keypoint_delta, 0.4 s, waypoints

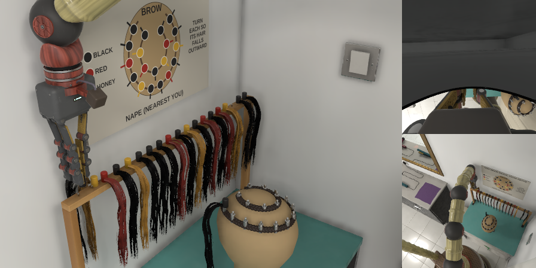R -230 444 734, 0 100 0, 59 0 81, 12. Base. Camera 1543, 0 45 89, 100 0 0

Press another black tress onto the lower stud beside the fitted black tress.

R511377491508499507492500490
